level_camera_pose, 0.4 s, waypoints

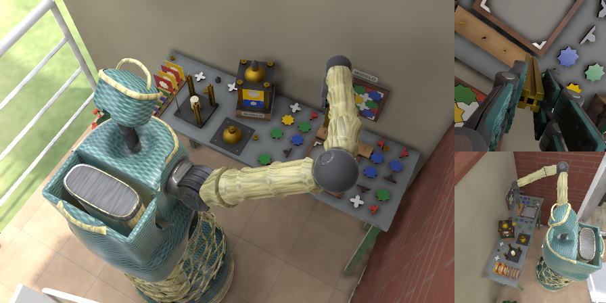R 299 1416 986, 1 100 0, -98 1 19, 19. Base. Camera 1678, -5 87 49, 100 6 0
R575854496501600500402501519019 B500500500

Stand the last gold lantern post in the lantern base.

R538850507499600500400499491008
